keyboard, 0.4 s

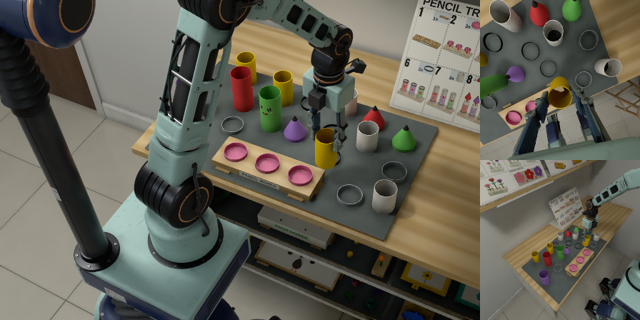R 116 1041 988, 0 100 0, 75 0 -66, 51. Base. Camera 1189, -6 74 67, 100 8 0

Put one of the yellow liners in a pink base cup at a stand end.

> a51 f1 s13 q10 x3
